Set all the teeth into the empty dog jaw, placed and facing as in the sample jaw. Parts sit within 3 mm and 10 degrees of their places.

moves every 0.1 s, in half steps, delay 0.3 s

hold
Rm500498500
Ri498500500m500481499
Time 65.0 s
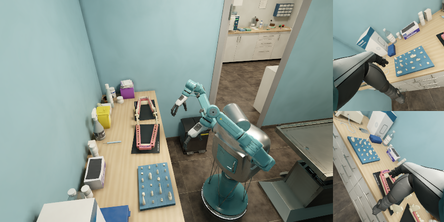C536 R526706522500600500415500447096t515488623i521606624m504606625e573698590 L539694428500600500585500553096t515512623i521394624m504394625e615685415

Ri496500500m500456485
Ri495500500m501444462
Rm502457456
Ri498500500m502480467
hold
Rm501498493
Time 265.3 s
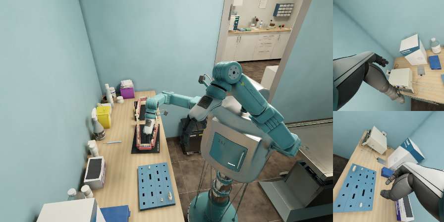C536 R476699440500600500469500405010t515529624i515565626m507543574e503677527 L526608357495600495568508573096t515512623i521394624m504394625e598611381

R509504498501496502500
R519510495501488502500
R538520491500478503500
R556530484499468506500
R572544475501454507500
R580554469502444509500
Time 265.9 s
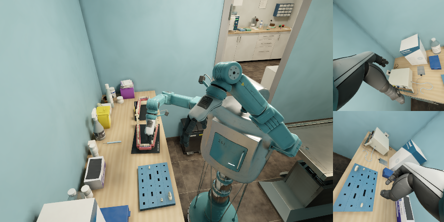C536 R480701439499600500478500403010t515529624i515565626m507543574e503679527 L526608357495600495568507573096t515512623i521394624m504394625e598611381

R573552467500444510500
R560548469498448507500e486478488
R548548471498450507500e485530471
R545554460496444508500e486586450
R542562450493436508500
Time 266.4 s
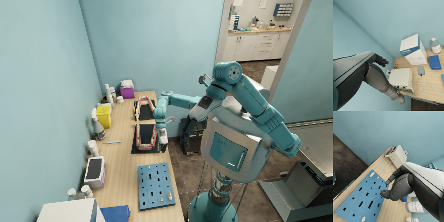C536 R498714432491600498523501403010t515529624i515565626m507543574e501676526 L526608357495600495568508573096t515512623i521394624m504394625e598611381

R533566442493432508500
R521566439492430509500
R505566435492430509500
R493568432491432507500
R478568429489432506500
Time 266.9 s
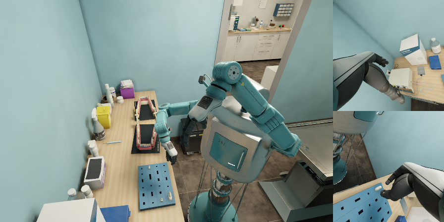C536 R507730418487598486573500432010t515529624i515565626m507543574e499700507 L526608356495600495568508573096t515512623i521394624m504394625e598611381

R467566424488432504500
R457564425487436503500
R449562428487442503500
R454552440491452502500
R460542455494466502500
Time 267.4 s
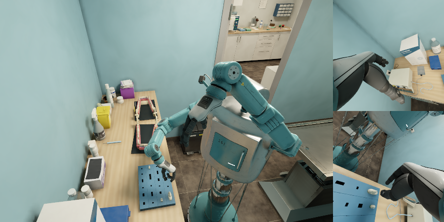C536 R502748398497596471599499487010t515529624i515565626m507543574e499709478 L526608357495600495568508573096t515512623i521394624m504394625e598611381

R471530472495480504500
R483518485497490502500
R492508496498496501500
hold
hold
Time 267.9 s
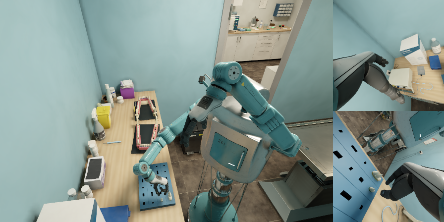C536 R493758387506594466599499516010t515529624i515565626m507543574e501705456 L526608356495600495568508573096t515512623i521394624m504394625e598611381

hold
hold
Re506510495
Re515518491
Re519520488
Re520520487
